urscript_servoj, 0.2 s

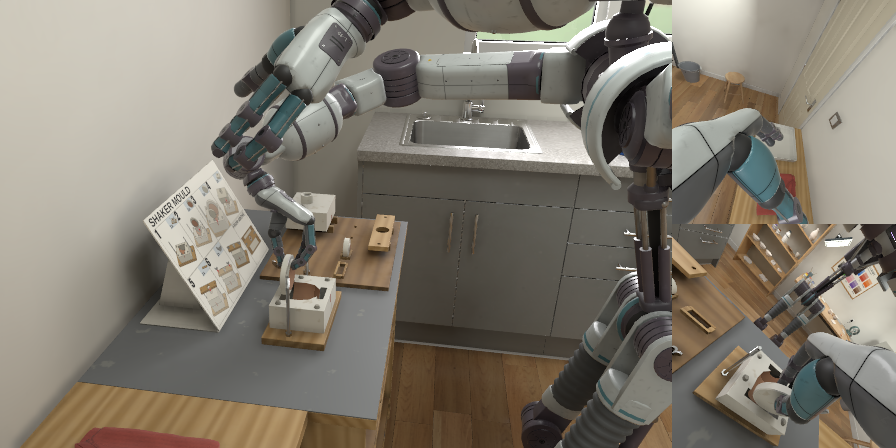R joints 99 18 -107 67 -51 89 36, 682 -3 149, 1 27 -96, -100 -2 -2, 11, tips 20 39 153, 28 70 155, 6 71 154. L joints 14 119 13 124 -106 80 -12, 600 499 607, 78 -4 -63, 19 -94 30, 119, tips 21 14 152, 30 -130 154, 6 -130 154. Torso joints 541. Base. Camera 345 1180 787, 18 -90 -41, -98 -20 1
servoj([1.7245, 0.3200, -1.8655, 1.1654, -0.8949, 1.5574, 0.6216]) # right
rq_move(231) # right
set_thumb([0.020, 0.039, 0.153]) # right
set_index([0.028, 0.070, 0.155]) # right
set_middle([0.006, 0.071, 0.154]) # right
servoj([0.2379, 2.0818, 0.2229, 2.1690, -1.8569, 1.3914, -0.2075]) # left
rq_move(0) # left
set_thumb([0.021, 0.014, 0.152]) # left
set_index([0.030, -0.130, 0.154]) # left
set_middle([0.006, -0.130, 0.154]) # left
set_torso([0.541])
set_base([0.000, 0.000, 0.0000])

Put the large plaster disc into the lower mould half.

servoj([1.7378, 0.3189, -1.8892, 1.1734, -0.8893, 1.5377, 0.6188]) # right
rq_move(255) # right
set_thumb([0.024, 0.065, 0.144]) # right
set_index([0.029, 0.051, 0.148]) # right
set_middle([0.006, 0.063, 0.150]) # right
servoj([0.2435, 2.0808, 0.2227, 2.1695, -1.8558, 1.3932, -0.2091]) # left
set_base([0.000, 0.000, 0.0001])
